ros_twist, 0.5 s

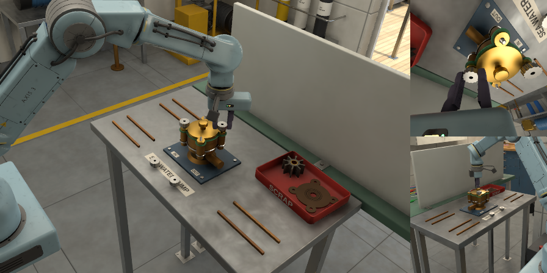R 608 -185 118, 0 0 -100, -80 60 0, 25. Base. Camera 31 -811 717, 52 61 -60, 78 -63 4

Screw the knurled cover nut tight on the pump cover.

twist: {linear: {x: 0.022, y: 0.008, z: 0.000}, angular: {x: 0.01, y: 0.01, z: -2.09}}
gripper: {position: 0.015}
cmd_vel: {linear: {x: 0.000, y: 0.000}, angular: {z: 0.000}}
